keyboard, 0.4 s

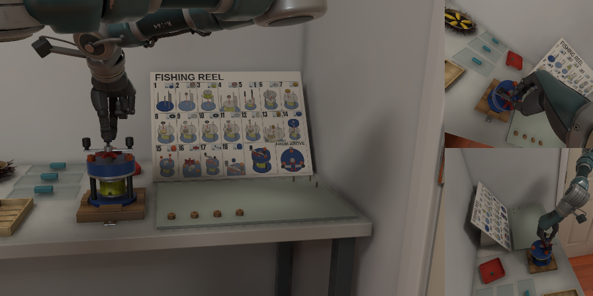R -227 190 822, -1 100 0, -11 0 99, 9, tips 14 34 124, 23 58 126, 7 58 126, -10 42 59, -22 41 53. Base. Camera 361, 0 26 97, 100 -1 0

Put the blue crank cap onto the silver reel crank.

> a2 f1 x9
